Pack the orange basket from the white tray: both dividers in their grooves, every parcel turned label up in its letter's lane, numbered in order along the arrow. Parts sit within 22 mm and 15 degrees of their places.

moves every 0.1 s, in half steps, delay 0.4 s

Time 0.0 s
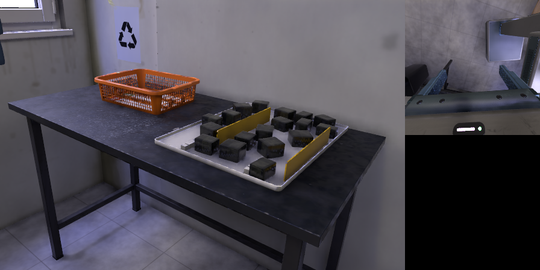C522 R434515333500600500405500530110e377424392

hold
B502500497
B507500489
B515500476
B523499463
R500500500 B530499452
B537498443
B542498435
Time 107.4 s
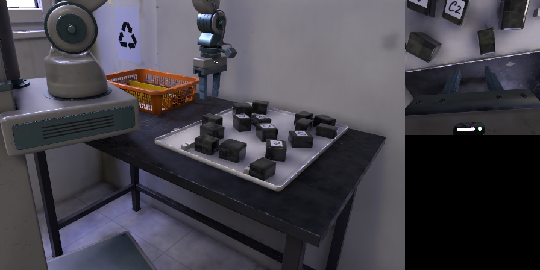C522 R509573505500600500428500431049e473439477

hold
hold
hold
hold
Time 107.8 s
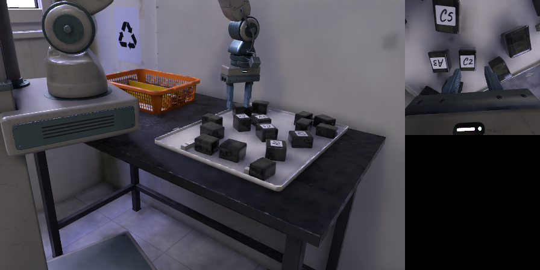C522 R530576492500600500407500463049e483446471

hold
R499500502
hold
hold
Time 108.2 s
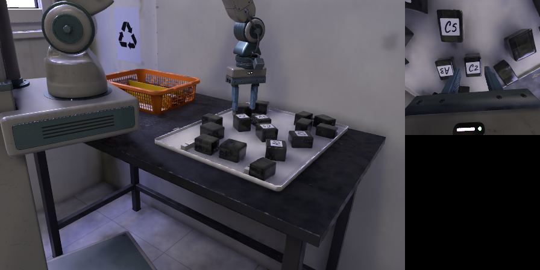C522 R533576490501600500405501468049e484447471

hold
R497522501501502503503
R497544503
R497550503
R499536502
R498518499
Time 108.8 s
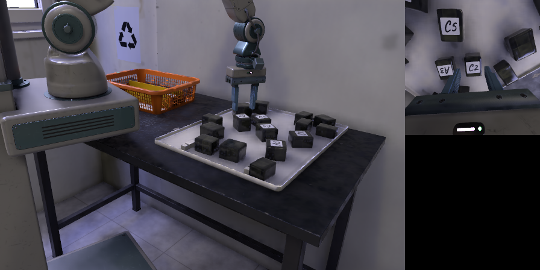C522 R533576491501600500405501467049e484447472

hold
hold
R500500500
R500500500500500500486
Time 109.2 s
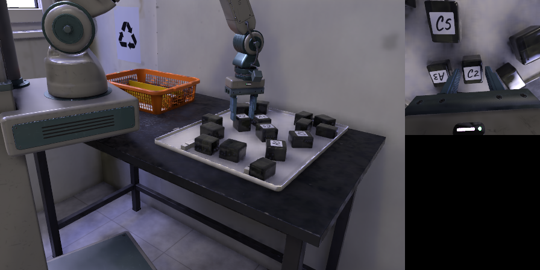C522 R532585491500600500405500468052e489452473

hold
R500500500
hold
R500492500
R500456500500500500496e475474500
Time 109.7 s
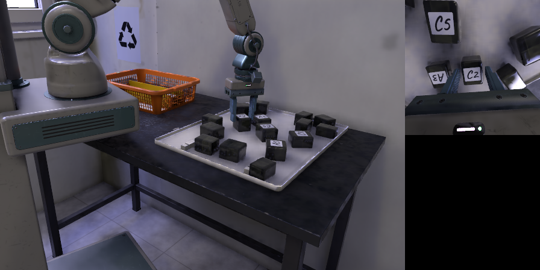C522 R532585491500600500405500468047e489452473

R500414500
R495380502500498500500
R484372509500492500500
R457388527500474500500
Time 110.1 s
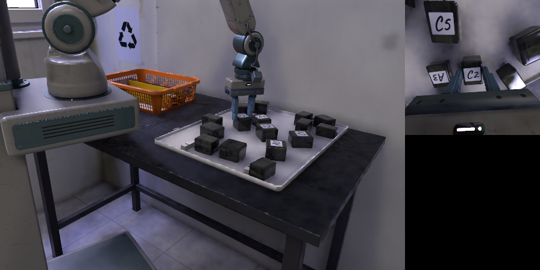C522 R532584491500600500405500468041e489452473

R426416548499456502500
R401456565499442502500
R390486572500434500500
R385506574500432500500
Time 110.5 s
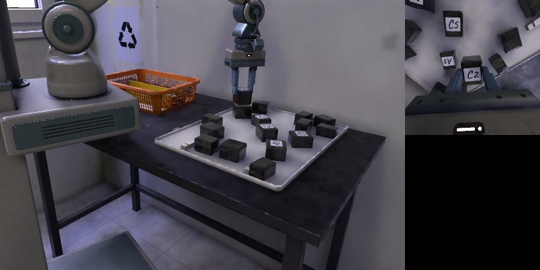C522 R530561492500600500406500465041e476440470

R384508576500432500500
R384508576499432502500
R383508576499430502500
R383508576502430501500
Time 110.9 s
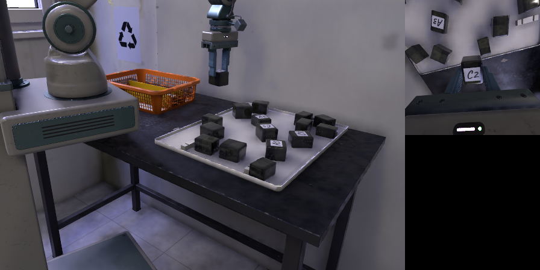C522 R510553505500600500429500429041e462431470

R384508576502432501500
R385508574500432500500
R384508576500432500500
R383508576499432502500
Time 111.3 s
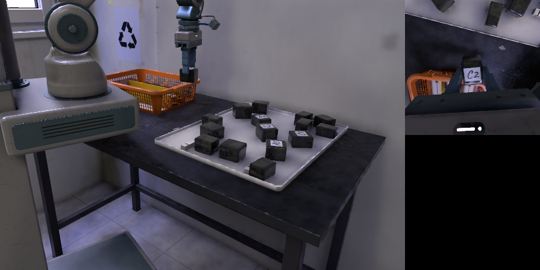C522 R486555520500600499471499404041e454429474

R383506574501432503500
R385508574502432501500
R385510574502432501500
R385520574500432500500e489530574
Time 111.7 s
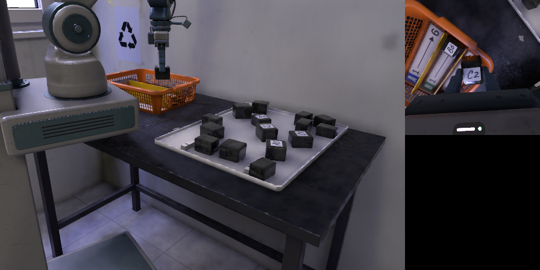C522 R462556536501600499519499402041e450429481

R393532569500438500500e488538583
R422554549500454500500e491544580
R457566527501474503500e497544569
R483548511501490503500e501528540
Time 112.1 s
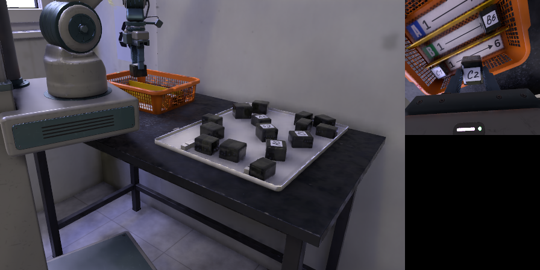C522 R439558551501600500563499422041e449433492

R497518503
hold
hold
hold
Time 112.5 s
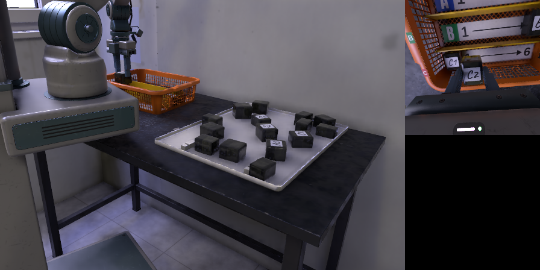C522 R425569560500600499583499444041e447441509

hold
R501534498501500498500
R501566496
R501576496
R500558500
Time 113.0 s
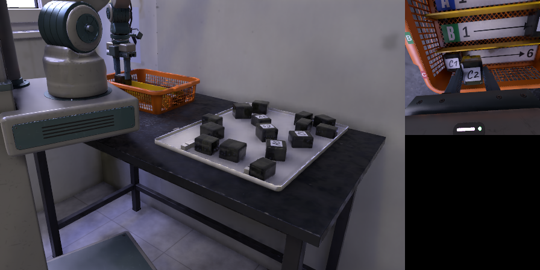C522 R425570560500600500583500444041e447443511

R492532506
R483514511
hold
R495500502
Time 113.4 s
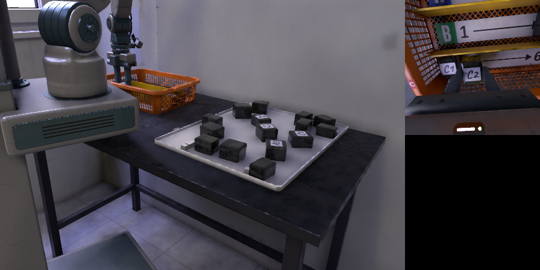C522 R425580560501600500583499444041e446448517

hold
R500500500
R500500500500500500510
R500500500500500500503
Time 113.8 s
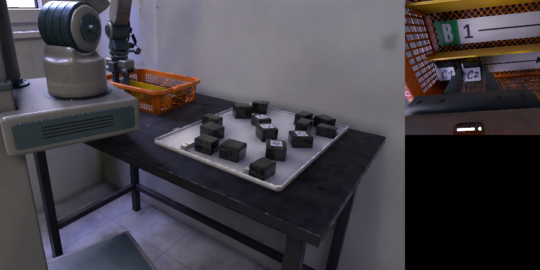C522 R422585561501600500583499444041e444451522

R500492500
R500456500
R503412499
R506378496
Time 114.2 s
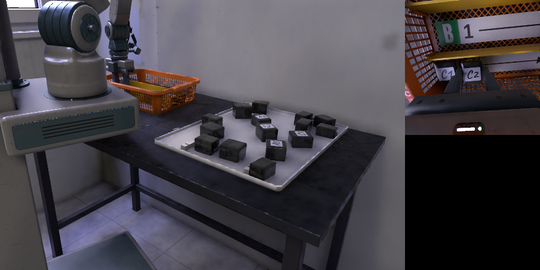C522 R422585561501600500583499444051e444451522

R517372489500502500500
R547392468498508499500
R580424445498516499500
R605466431499520502500
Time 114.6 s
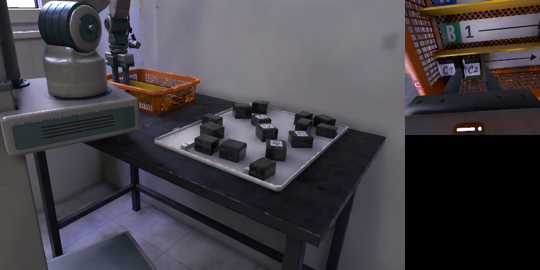C522 R423577561501600500583499444044e445446516

R615496426499522502500
R618514423500522500500
R619516421498522499500e517490451
R617514420498522499500e520494456
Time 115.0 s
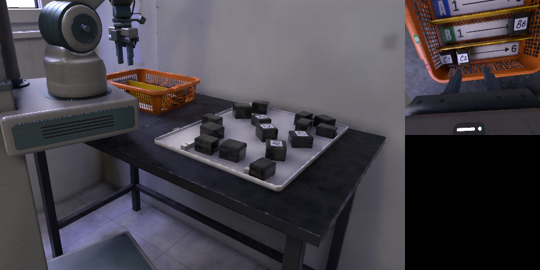C522 R431555555502600500579499439044e447434496

R618514423500522500500
R616516422500522500500
R616516422500522500500
R618514423499522497500
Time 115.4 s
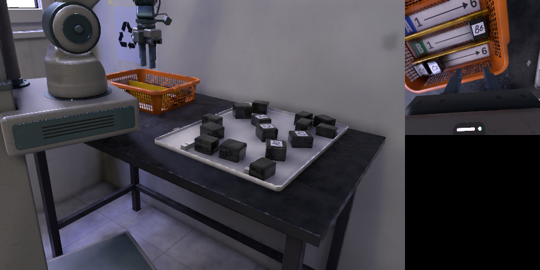C522 R455556540501600500569499428044e452430483

R619514421499522497500
R617514420498520499500
R616514422500520500500
R618514423501522498500
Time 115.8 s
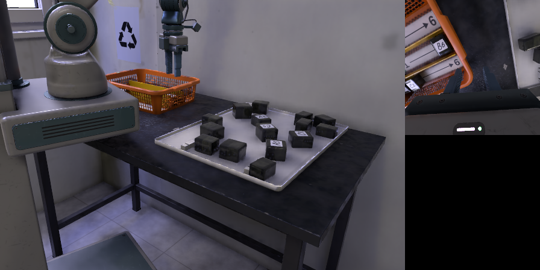C522 R479559524500600500557500418044e459431474

R618514423501522498500
R616514422498522499500
R616516422498522499500
R618514423501522498500
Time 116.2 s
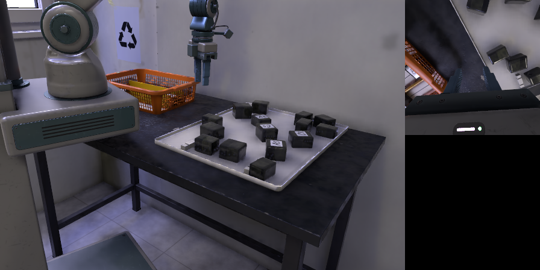C522 R503562508500600499544499410044e468434466

R616514422501522498500e550544467
R616514422500522500500e550548471
R616516424500522500500
R616518422499522497500
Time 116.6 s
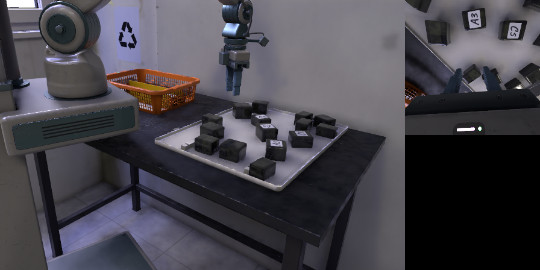C522 R527565492500600499529499404044e479441458

R611522424499520497500
R593532439500516500500
R568542456500512500500
R536532476501508498500
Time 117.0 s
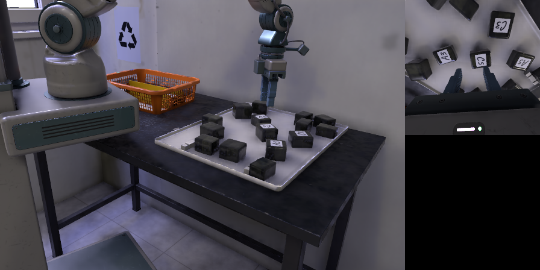C522 R551568476500600499514499401044e490451451

R513512494
hold
hold
R500500500498500499521
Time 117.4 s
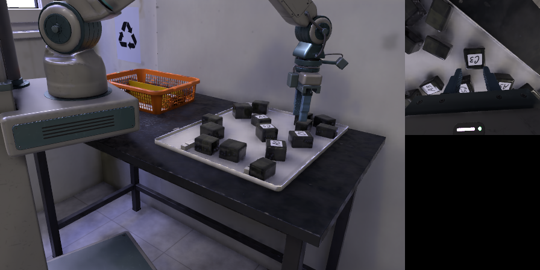C522 R570574463499600499502499400044e501465446

hold
R500500500500500500500
R500500500
R498504499
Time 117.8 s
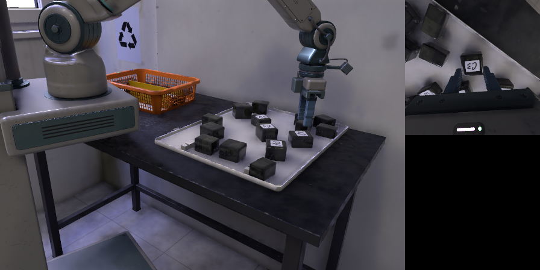C522 R572576463500600499500499400044e502467445

R497526501
R497552501
R498560499
R498548499
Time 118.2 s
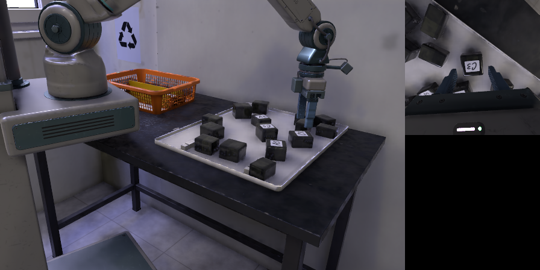C522 R572576462501600499500499400065e502467446

R498526499
hold
hold
hold
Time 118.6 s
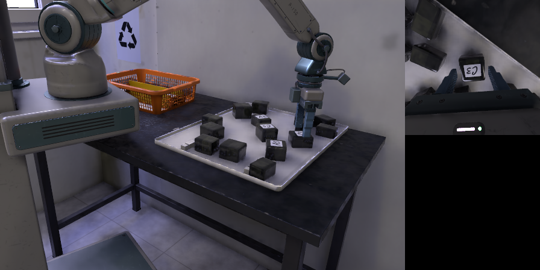C522 R571584463500600499500499400065e504471446

R500500500500498500485
hold
hold
hold
R500476500500502500494
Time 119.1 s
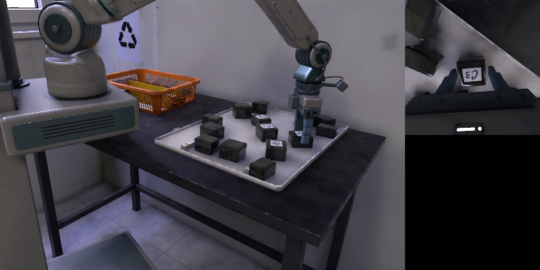C522 R571587462501600499500499400065e505473446

R500434500
R494394506500504500500
R478374516500508500500
R452388534499522502500
R420422555499536502500
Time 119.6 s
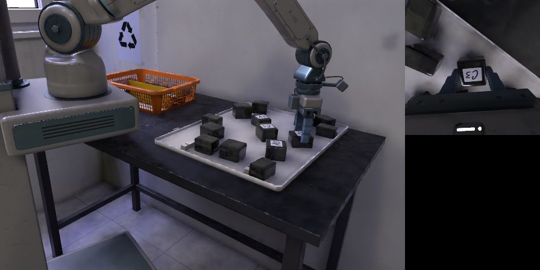C522 R571586462500600499501499400055e505473446

R395460569499546502500
R384484576500552500500
R382496577500554500500
R382500577500554500500
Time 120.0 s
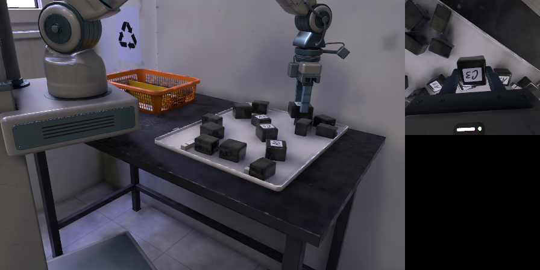C522 R567563465501600499493499400055e495457447

R382500577500554500500
R382500577501554503500
R382500577501554503500
R384500578500554500500
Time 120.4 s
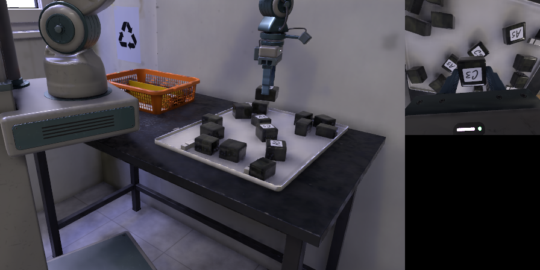C522 R544558480501600499459499409055e482443457

R383500580500554500500
R382500577500554500500
R382500577502554501500
R382498577502554501500
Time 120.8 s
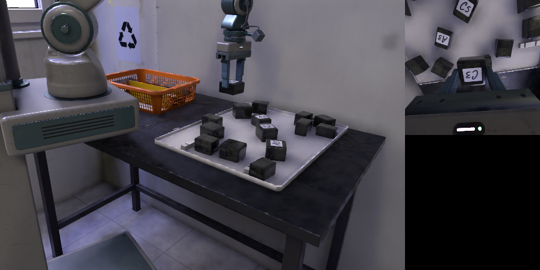C522 R520559496500600499428499430055e469435468

R382498577501554503500
R382500577499554502500
R382500577499554502500
R383500580500554500500
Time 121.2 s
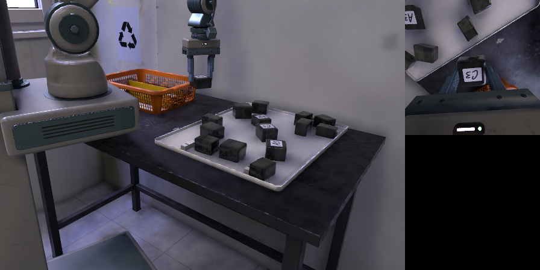C522 R496559512501600499407500462055e456430477

R384500578502556501500
R382500577502556501500
R384508576502554501500
R387524575500552500500
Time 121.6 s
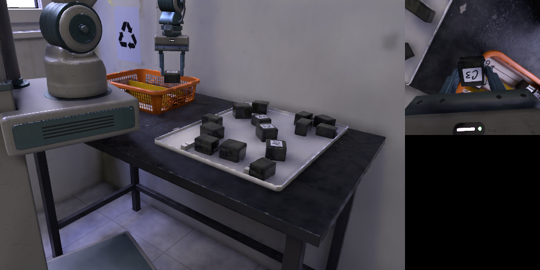C522 R472559528500600499400500499055e445429485

R409548561499542502500
R443572537499526502500
R476568515502512501500
R494538504
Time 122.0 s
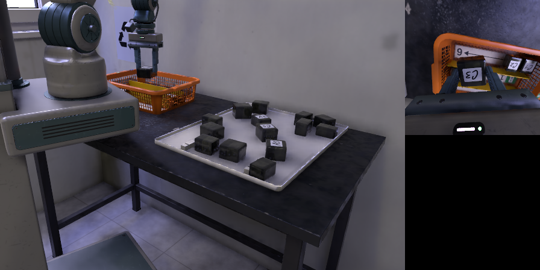C522 R448559543501600500407501537055e434430494

hold
hold
R501498498
hold
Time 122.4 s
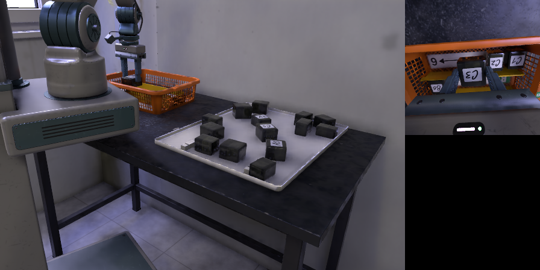C522 R434572552500600499417501555055e429437509

hold
R501498498
hold
hold
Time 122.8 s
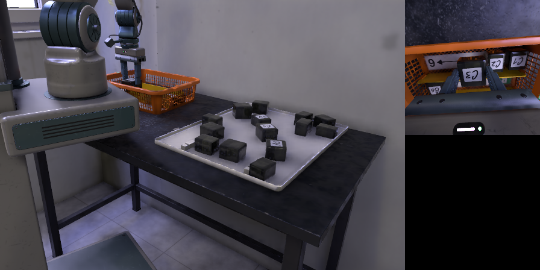C522 R434573552500600500417500556055e429438509

hold
R503534503500502500500
R507568505
R505576504500502500500
R501558504
R487532508
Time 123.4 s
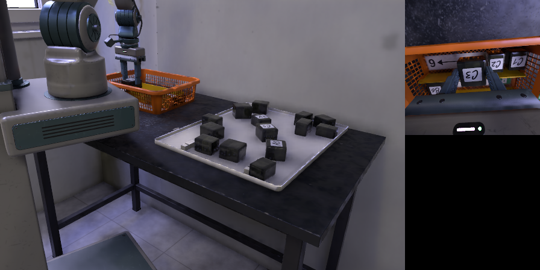C522 R434573552500600500417500556055e429438509

R478516516
R481504512
hold
hold
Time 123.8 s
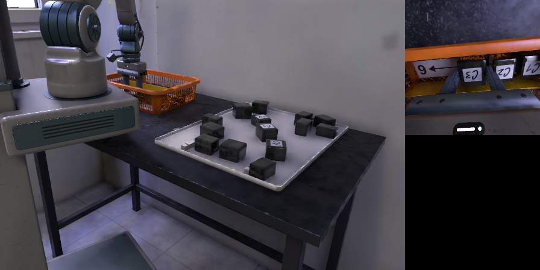C522 R435586553500600500418500557055e430446519

hold
R500500500
hold
hold
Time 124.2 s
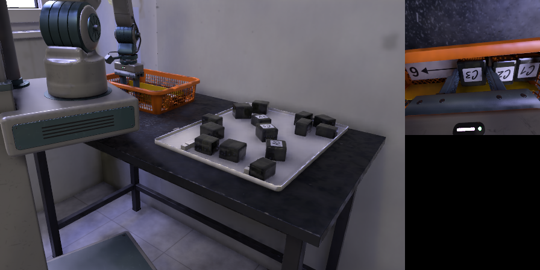C522 R432587555500600500418500557055e428448522

hold
R500500500500500500510
R500500500500500500503
R500484500
R500444500
R501402498
R504374495500498500500
R518374485495490502500
R544390465489476507500
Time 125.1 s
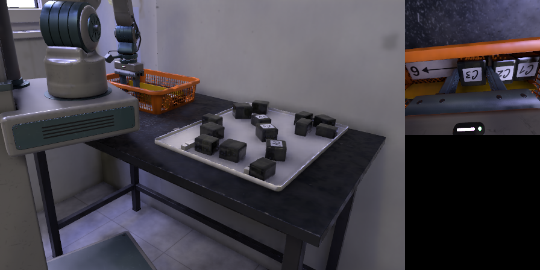C522 R432585555500600500418500557058e428447521

R574424441482460511500
R595468423475448510500
R604502415470442508500
R609518413466440507500
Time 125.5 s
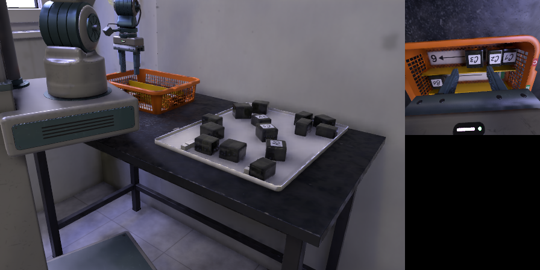C522 R434561553499600498415500553058e427434504

R609520411467440503500
R610522409466440499500
R608522408468438495500
R607522410467438493500
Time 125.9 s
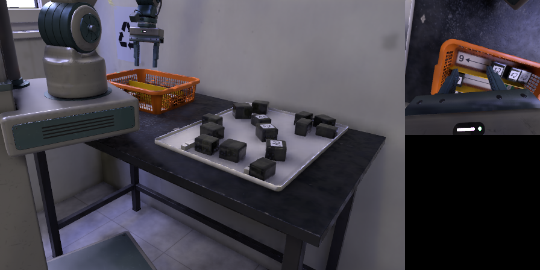C522 R453555538497598480402500519058e436431495

R609520411468438489500
R609520411471440486500
R607524410472440482500
R604532413476442479500
